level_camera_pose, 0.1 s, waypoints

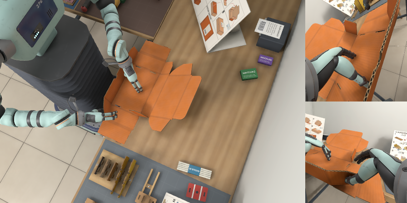R -298 1152 376, 51 72 48, 85 -34 -39, 55, tips 12 5 104, 18 72 106, 3 73 105. L -203 1198 529, 0 100 0, -57 0 82, 81, tips 13 11 103, 18 -88 105, 3 -90 105. Base. Camera 1212, -9 94 34, 100 9 0
R425788344551572548585466461055t500500500i500500500m500500500 L449799382500600500443500582081t500500500i500500500m500500500 B500500500

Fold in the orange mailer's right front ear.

R435788348549572549586469459054t501502500i500499499m500501501 L449801382500600501444499583080i500499500m502505501 B500501500
